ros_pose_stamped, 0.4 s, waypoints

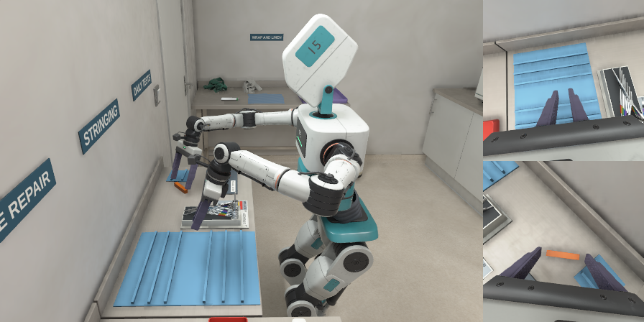R 634 -107 40, 28 23 -93, 62 -78 0, 112. L 516 329 132, 39 0 -92, 0 -100 0, 26. Base. Camera 387 1240 778, -1 -90 -43, -100 1 0
right_pose: {position: {x: 0.6340, y: -0.1071, z: 0.0404}, orientation: {x: -0.928, y: -0.324, z: -0.171, w: 0.062}}
right_gripper: {position: 0.1116}
left_pose: {position: {x: 0.5161, y: 0.3287, z: 0.1320}, orientation: {x: 0.980, y: -0.002, z: 0.198, w: 0.002}}
left_gripper: {position: 0.0258}
base: {forward: 0.0000, left: 0.0000, turn_left: 0.000}

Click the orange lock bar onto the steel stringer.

right_pose: {position: {x: 0.6334, y: -0.1076, z: 0.0211}, orientation: {x: -0.927, y: -0.328, z: -0.171, w: 0.062}}
left_pose: {position: {x: 0.5161, y: 0.3285, z: 0.1319}, orientation: {x: 0.980, y: -0.001, z: 0.198, w: 0.001}}
base: {forward: -0.0001, left: 0.0000, turn_left: 0.000}
